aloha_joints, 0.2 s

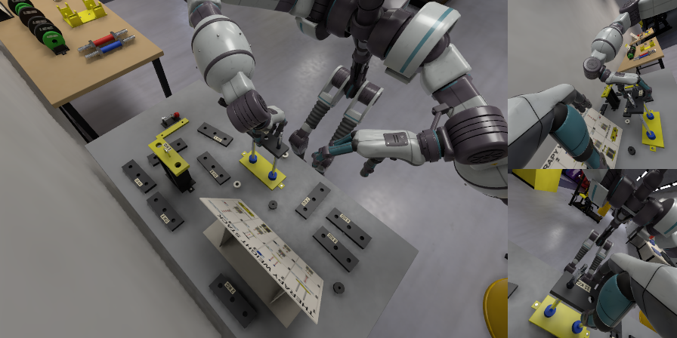R joints 137 23 -113 98 141 -89 -117, 575 -3 234, -1 0 -100, -100 0 1, 50, tips 22 21 153, 31 91 155, 6 91 155. L joints 68 67 -13 124 98 -70 -6, 599 263 384, 18 -24 -95, -59 75 -30, 119, tips 21 14 152, 30 -130 154, 6 -130 154. Torso joints 434. Base. Camera 983 302 881, -38 -33 -87, -70 72 3
[1.188, 1.175, -0.221, 2.166, 1.710, -1.220, -0.103, 1.00, 0.021, 0.014, 0.152, 0.030, -0.130, 0.154, 0.006, -0.130, 0.154, 2.393, 0.400, -1.972, 1.708, 2.460, -1.547, -2.038, 0.42, 0.022, 0.021, 0.153, 0.031, 0.091, 0.155, 0.006, 0.091, 0.155, 0.434, 0.000, 0.000, 0.000]

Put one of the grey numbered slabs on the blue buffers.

[1.185, 1.177, -0.218, 2.168, 1.712, -1.218, -0.103, 1.00, 0.021, 0.014, 0.152, 0.030, -0.130, 0.154, 0.006, -0.130, 0.154, 2.351, 0.395, -1.999, 1.712, 2.423, -1.500, -2.055, 0.29, 0.025, 0.058, 0.143, 0.030, 0.066, 0.148, 0.006, 0.078, 0.151, 0.434, 0.000, 0.000, 0.000]
